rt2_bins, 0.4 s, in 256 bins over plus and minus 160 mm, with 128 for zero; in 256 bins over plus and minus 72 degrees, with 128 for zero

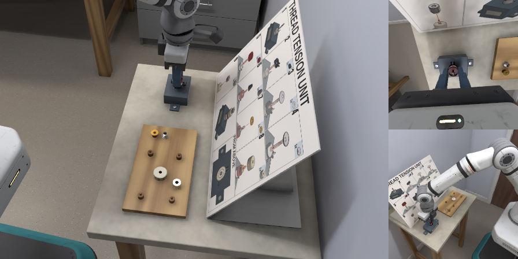R 473 424 58, 0 1 -100, 10 -99 -1, 24. Camera 630 -259 718, -10 62 -78, 98 21 5

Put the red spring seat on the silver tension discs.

0 128 128 127 128 128 128 165
